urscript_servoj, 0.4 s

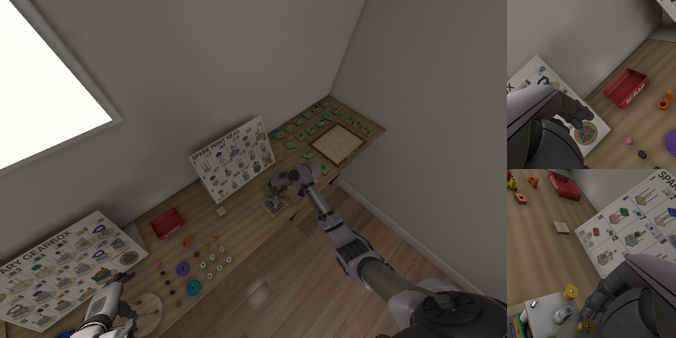R joints 11 18 87 45 -74 -51, 500 -310 106, -1 -1 -100, 67 75 -1, 10, tips 14 34 124, 22 59 126, 5 59 125, -11 40 60, -27 38 55. L joints -19 19 133 11 -76 13, 369 320 220, 0 0 -100, -100 0 0, 96, tips 15 12 123, 26 -105 124, 5 -106 125, -16 -106 122, -40 -102 103. Torso joints 711. Base. Head -28 58. Camera 221 -32 910, 47 -25 -85, -47 -88 0
servoj([0.1915, 0.3076, 1.5148, 0.7909, -1.2992, -0.8920]) # right
rq_move(229) # right
set_thumb([0.014, 0.034, 0.124]) # right
set_index([0.022, 0.059, 0.126]) # right
set_middle([0.005, 0.059, 0.125]) # right
set_ring([-0.011, 0.040, 0.060]) # right
set_little([-0.027, 0.038, 0.055]) # right
servoj([-0.3312, 0.3361, 2.3272, 0.1919, -1.3285, 0.2353]) # left
rq_move(0) # left
set_thumb([0.015, 0.012, 0.123]) # left
set_index([0.026, -0.105, 0.124]) # left
set_middle([0.005, -0.106, 0.125]) # left
set_ring([-0.016, -0.106, 0.122]) # left
set_little([-0.040, -0.102, 0.103]) # left
set_torso([0.711])
set_base([0.000, 0.000, 0.0000])
set_head([-0.4879, 1.0125])

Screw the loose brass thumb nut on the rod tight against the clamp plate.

servoj([0.0442, 0.0833, 1.6375, 0.0167, -1.0369, 0.1007]) # right
rq_move(255) # right
set_thumb([0.017, 0.048, 0.120]) # right
set_index([0.021, 0.050, 0.123]) # right
set_middle([0.005, 0.055, 0.123]) # right
set_ring([-0.011, 0.041, 0.057]) # right
set_little([-0.027, 0.039, 0.052]) # right
servoj([-0.3303, 0.3300, 2.3264, 0.1885, -1.3287, 0.2311]) # left
